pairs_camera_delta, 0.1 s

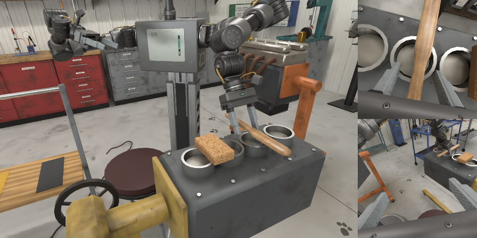R -287 -300 888, 93 38 -1, -15 35 -92, 110. L 212 30 681, 25 97 -4, -91 22 -36, 60. Camera 1319, -4 -89 -44

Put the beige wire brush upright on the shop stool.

R: position x=+0 y=+0 z=+0 | L: position x=+0 y=+0 z=+0 rotation rx=+0.0 ry=-0.2 rz=-0.7 grip=-40
